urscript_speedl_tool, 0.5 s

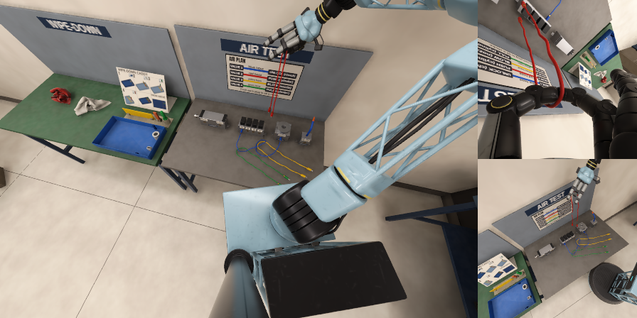R 207 454 778, -52 83 20, -79 -38 -47, 0, tips 0 -10 157, 30 95 176, 0 6 161, -30 94 176. Camera 1092, 0 89 45, 100 0 0

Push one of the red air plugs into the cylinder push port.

speedl(in_tool([0.013, 0.021, 0.006, 0.00, 0.01, 0.03]), a=5)
rq_move(255)
set_thumb([0.000, 0.000, 0.000])
set_index([0.000, 0.000, 0.000])
set_middle([0.000, 0.000, 0.000])
set_ring([0.000, 0.000, 0.000])
